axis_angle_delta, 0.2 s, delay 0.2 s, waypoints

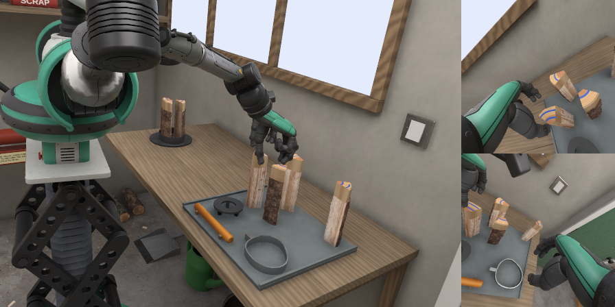R 415 -325 297, 1 -2 -100, 99 -11 1, 42, tips 15 18 125, 24 75 126, 7 75 125, -10 40 66, -21 39 60. L 531 -91 246, 0 0 -100, -97 -26 0, 59, tips 15 -10 125, 23 -84 126, 6 -83 125, -10 -40 66, -22 -39 59. Base. Camera -74 -1015 643, 44 81 -38, 89 -43 11

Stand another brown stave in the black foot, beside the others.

right position: 0.1 -0.1 0.0; gripper: 4.2; thumb: 0.0 0.0 0.0; index: 0.1 0.0 0.0; middle: 0.0 0.0 0.0; ring: 0.0 0.0 0.0; little: 0.1 0.0 -0.1
left position: 0.0 0.0 -0.6; rotation: -0.45 -0.87 -0.21 0.1; gripper: 6.0; thumb: 0.0 0.1 0.0; index: 0.0 0.1 0.0; middle: 0.0 -0.1 0.0; ring: 0.0 0.0 -0.1; little: 0.1 0.0 0.0
base: 0.0 0.0 0.0
